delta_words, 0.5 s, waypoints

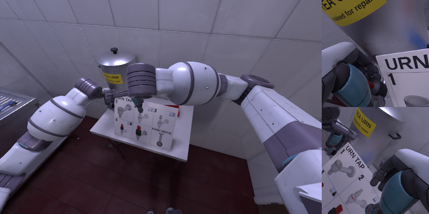R -105 388 372, -3 100 5, -22 -6 97, 41, tips 21 27 153, 33 89 155, 9 88 154. L -348 533 517, -2 100 -1, 26 -1 -96, 34, tips 22 -30 153, 33 -84 155, 9 -84 154. Base. Camera 722, 0 74 68, 100 0 0

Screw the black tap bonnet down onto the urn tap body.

R right 0 open 1t500500500m500500501 L left 1 away 2 cw 50 tipright 1 close 17t501478495i499512497m500510497 B500500500
